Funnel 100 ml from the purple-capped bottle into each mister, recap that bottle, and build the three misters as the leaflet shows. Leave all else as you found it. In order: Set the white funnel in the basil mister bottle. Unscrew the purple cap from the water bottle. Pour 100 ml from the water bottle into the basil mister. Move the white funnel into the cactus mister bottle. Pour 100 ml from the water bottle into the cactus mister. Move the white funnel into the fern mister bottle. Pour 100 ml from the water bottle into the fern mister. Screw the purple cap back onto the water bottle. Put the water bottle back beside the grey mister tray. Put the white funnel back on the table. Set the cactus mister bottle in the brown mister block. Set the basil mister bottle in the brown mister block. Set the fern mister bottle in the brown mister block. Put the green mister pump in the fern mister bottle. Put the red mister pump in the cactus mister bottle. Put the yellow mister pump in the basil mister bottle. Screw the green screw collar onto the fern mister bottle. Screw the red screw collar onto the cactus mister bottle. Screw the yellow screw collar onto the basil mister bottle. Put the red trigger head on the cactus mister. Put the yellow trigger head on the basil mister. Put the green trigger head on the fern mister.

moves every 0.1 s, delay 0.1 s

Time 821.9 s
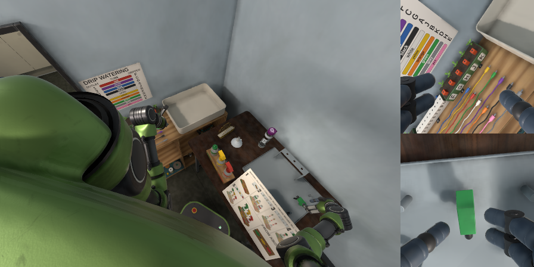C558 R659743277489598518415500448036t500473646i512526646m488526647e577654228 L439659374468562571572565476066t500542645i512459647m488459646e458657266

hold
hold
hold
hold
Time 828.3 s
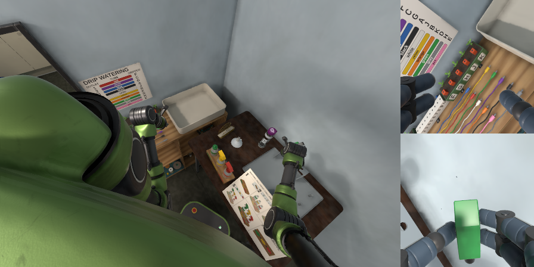C558 R641701352576544547550413500017t500483644i512517646m488517647e569651249 L439659374468562571572565476066t500542645i512459647m488459646e458657265

R432487555484455481500
R428489551484455480500
R425491546484455480500
R422493541484455480500
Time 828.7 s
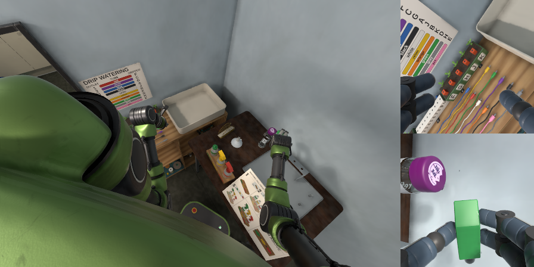C558 R616697372552540575517409537017t500483644i512517646m488517647e564649255 L439659374468562571572565476066t500542645i512459647m488459646e458657265

R419495536483455480500
R417498530483455480500
R416501525483455479500
R416502519483454479500
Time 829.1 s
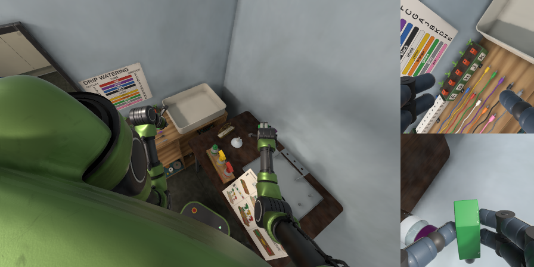C558 R590696383522547585475418552017t500483644i512517646m488517647e559647260 L439659374468562571572565476066t500542645i512459647m488459646e458657265

R416504514483454479500
R418506507483455478500
R420507502483455478500
R423509496482455477500
